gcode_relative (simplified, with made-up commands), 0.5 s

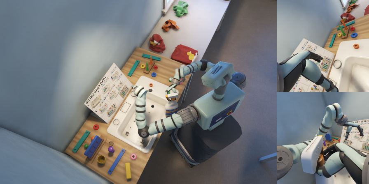R 231 233 333, -82 32 -47, 36 93 0, 29, tips 13 15 105, 17 63 105, 4 50 108. L 433 409 295, 0 0 -100, -100 0 0, 81, tips 13 10 103, 18 -89 104, 3 -90 105. Base. Camera -210 664 1597, 44 -18 -88, -51 -86 -8

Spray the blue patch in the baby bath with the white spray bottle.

T1 G91 G1 X68.2 Y-43.0 Z7.7 A-0.1 B0.3 C-18.9 S17.2
T1 M100 (thumb) -1.5 -13.4 8.1
T1 M100 (index) 0.8 8.3 1.8
T1 M100 (middle) 0.2 3.1 2.5
T2 G91 G1 X0.7 Y-0.3 Z0.0
